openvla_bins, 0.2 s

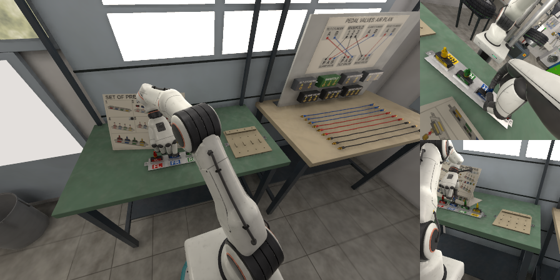R -189 63 762, 2 71 71, 42 64 -64, 0, tips 24 52 154, 26 81 156, 9 64 89, -14 61 79, -31 60 72. Base. Camera 1492, 0 -72 -70

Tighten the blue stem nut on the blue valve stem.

127 127 128 126 153 153 0 128 124 130 127 131 130 128 128 128 128 128 128 128 128 128 128 128 128
